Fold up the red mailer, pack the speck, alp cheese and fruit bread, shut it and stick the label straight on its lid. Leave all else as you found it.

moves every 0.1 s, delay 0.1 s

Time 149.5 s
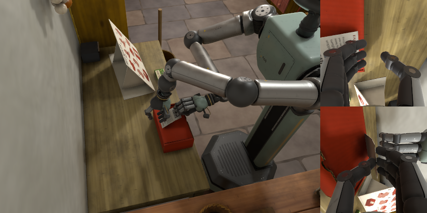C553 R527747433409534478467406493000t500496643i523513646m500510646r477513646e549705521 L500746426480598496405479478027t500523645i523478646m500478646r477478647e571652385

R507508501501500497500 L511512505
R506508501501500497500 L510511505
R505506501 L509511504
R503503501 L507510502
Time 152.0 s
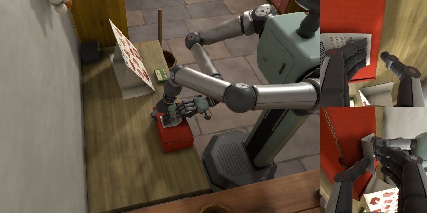C553 R529751434410537478464407492016t500487647i523521647m500521646r477521646e550707521 L505755428480598496405479478026t500523645i523480646m500479647r477479647e570658383

Rt500512494 Lm500490503
Rt500509494 Li500488503r500490502
R503496500t500507495 L504509500m500490502
R505496500t500505495 Li500488503
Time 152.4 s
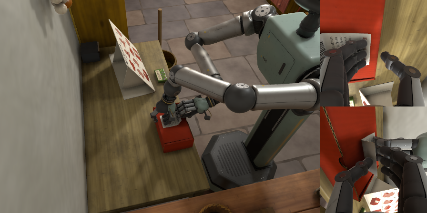C553 R529751434410537478464407492014t500489645i523521647m500521646r477521646e550707521 L505755428480598496405479478027t500523645i523479647m500478647r477478647e570657383

R506496501t500504495 Lm500489502
R507496501t500505496 Li500488503
R507496501t500507496
R507496501t500511497
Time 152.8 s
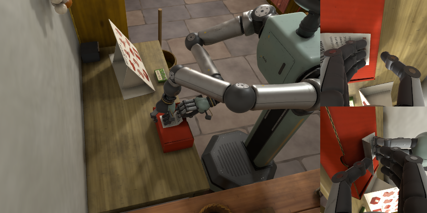C553 R531751434410537478464407492018t500485645i523521647m500521646r477521646e551708522 L505755428480598496405479478028t500523645i523478647m500477647r477477647e570657383

R507497501t500511498 Lm500491502
R506498501t500509499 Lm500493502r500494502
R506497501t500510498 Lm500494502r500495502
Rt500511497 Li500491502
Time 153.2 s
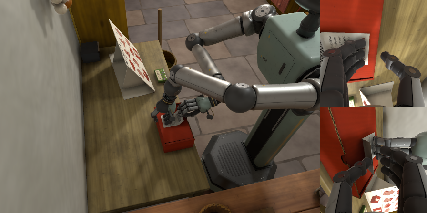C553 R532750434410537478464407492016t500487646i523521647m500521646r477521646e551709522 L505754429480598496405480478030t500523645i523477647m500475647r477475647e570657383

Rt500512495 Lm500495502r500496502
R503498500t500512494
Rt500509494 Lm500496502r500497502
Rt500506495 Li500492502
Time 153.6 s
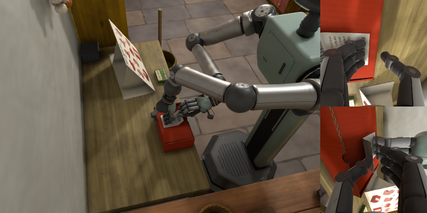C553 R533751434410537478464407492013t500490646i523521647m500521646r477521646e551709522 L506754429480598496404480478030t500523645i523477647m500476647r477475647e570657383

R504496500t500503496 L502510499m500496502r500498501
R506495501t500502496 L500510499m500497502r500498501
R506495501t500503497
Rt500506497 Li500493502r500499501
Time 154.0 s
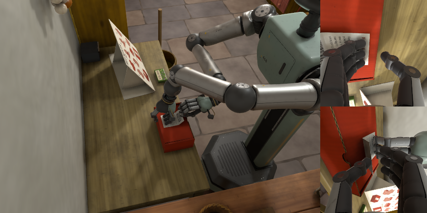C553 R533750435410537478464407492018t500485645i523521647m500521646r477521646e552710523 L505754429480598496404480479030t500523645i523476647m500476647r477475647e570657384

Rt500503500 Lm500498502r500500501
Rt500500502 Li500494502m500499501r500500501
Lr500500501
Rt500499501 Lr500501500
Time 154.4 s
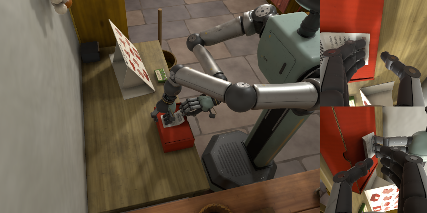C553 R534749435410537478464407492013t500490644i523521647m500521646r477521646e552710523 L506754429480598496404480479029t500523645i523477647m500476647r477476647e570658384

Rt500498501 Lm500499501
R499501499t500497502 Li500494501
R498501498t500495502 Lm500499501r500501500
Rt500495502 Lm500500501
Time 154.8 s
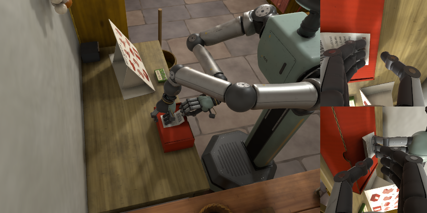C553 R534749435410537478464407492015t500488645i523521647m500521646r477521646e552710522 L506755429481598496404480479028t500523645i523477647m500477647r477477647e570658384

Rt500499500 Li500494502r500501501
Rt500502499
R502500502 L500508499
R508499510500500499500 L503506499499501501500i500494502r500501500
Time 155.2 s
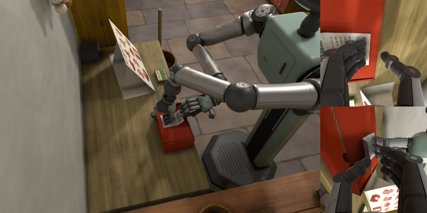C553 R534749434410537478464407492016t500487646i523521647m500521646r477521646e552710523 L506755429481598496404480479028t500523645i523478647m500477647r477478647e570658384

R512497519501500498500e508509520 L507503501
R506493529502500498500 L511502501m500499501
R498490535503500498500 L514502502500501501500
R493489536503500497500 L517502503m500497501
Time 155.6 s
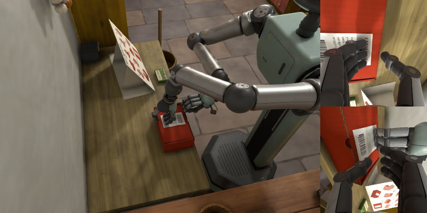C553 R536747444411540479461408490015t500488645i523521647m500521646r477521646e555711536 L508755429480598495404479480025t500523645i523478647m500480647r477479647e570657382

R490490533503499497500 L519502504r500499500
R487491528503499497500 L522502504m500496501
R486492523502500497500 L524503505e502497494
R486493521502500498500 L526503504
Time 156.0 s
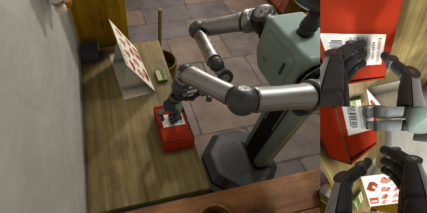C553 R531744458413545480457411486015t500488645i523521647m500521646r477521646e559706552 L516755431479598496404479480026t500523645i523478647m500479647r477479647e571656378

R486493521502500498500 L527503504m500496501
R486493521502500498500 L527503505
R486493520502500498500 L522503504m500495501
R490494513 L502502500
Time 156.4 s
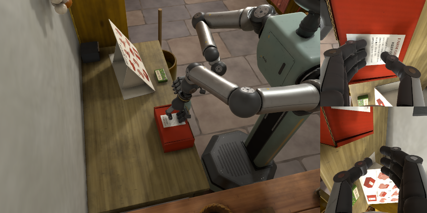C553 R524741469415549481454413483015t500488645i523521647m500521646r477521646e564700564 L527755433479598496404479480026t500523645i523478647m500479647r477478647e572655376

R495497507501500499500 L483502495i500493501m500495500
R496498504 L473502493i500495501m500497500
R496498505501500499500 L471503492i500499501
R496497505 L471503492i500501501m500502500
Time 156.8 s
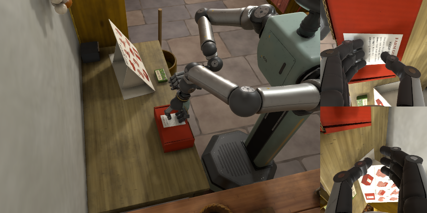C553 R522740472415550482453414482015t500488645i523521647m500521646r477521646e568700568 L519755432480598496404480480031t500523645i523471647m500474647r477478647e571656379

R497498505 L471503492i500503501m500503500
R496497504500499500500 L471503492i500504501
R497498504501499499500 L474503492i500505500m500502499
R498498503 L484503495i500506500
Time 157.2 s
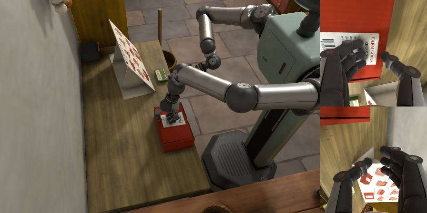C553 R520739474416551481452414481015t500488645i523521647m500521646r477521646e569698570 L506754429481598495404480480028t500523645i523474647m500477647r477478647e570657384

Li500505501
Li500504501
hold
hold
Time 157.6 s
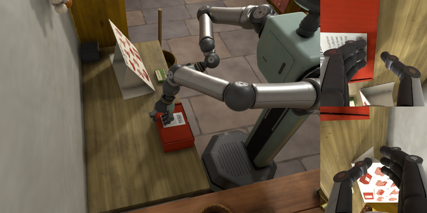C553 R520739475416552481452415481015t500488645i523521647m500521646r477521646e570699571 L504755428480598495404480480027t500523645i523479647m500478646r477479646e570658385

hold
R502499499 Lr500499500
Li500499500
hold
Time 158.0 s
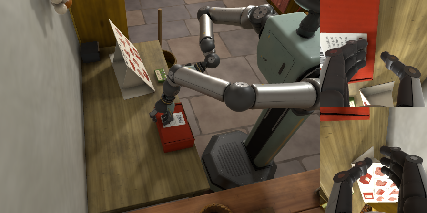C553 R520739475416552481451415481015t500488645i523521647m500521646r477521646e571699571 L504755428480598496404479480027t500523645i523480647m500478646r477478646e570658384

hold
Li500498501
Rt500498500i500497500m500497500r500497500 Lt500501500m500500501r500499501
Rt500491500i500499500m500499500r500498500 L501493498t500504500i500494501m500496501r500495501
Rt500487500i500503500m500503500r500502500 L501479497t500508500i500489501m500491501r500491501
Rt500486500i500507500m500507501r500507500 L501466492t500510500i500488500m500489500r500489500
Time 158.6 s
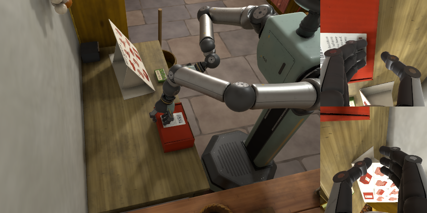C553 R520739475416552481451415481020t500482645i523520647m500520646r477520646e571700571 L504751428480598496404479480034t500526645i523474647m500475647r477474647e570655383

Rt500486500i500510500m500510501r500510501 L501459484t500509500i500492499m500492500r500493500
Rt500487500i500511500m500511500r500512500 L502458479e508474488
Rt500487500i500512500m500512500r500512500e498500498 L501458476t500503500
Rt500490500i500510500m500509500r500509500 L501471483
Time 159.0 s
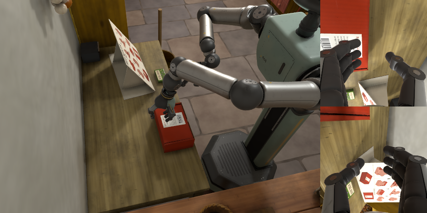C553 R520739475416552481452415481044t500469645i523530647m500530647r477531647e570699571 L504735421479598496404479480049t500534645i523467647m500467647r477467647e574644377

Ri500506500m500506500 L501487493
Rr500503500 L501497498
hold
R502499499
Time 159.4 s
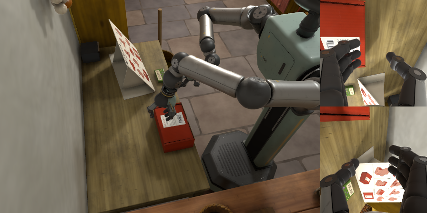C553 R520739475416552481451415481059t500461645i523537647m500538647r477537647e571700571 L503730418480598496404479480050t500534645i523467646m500467647r477467647e575642376

hold
hold
hold
hold
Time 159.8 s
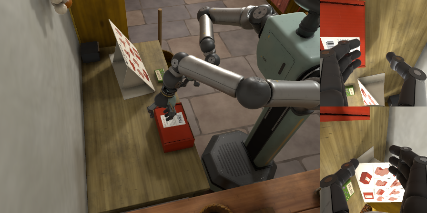C553 R520739475416552481452415481059t500461645i523538647m500538647r477538647e571700571 L504730418480598496404479480050t500534645i523467646m500467647r477467647e575642376

hold
hold
hold
hold
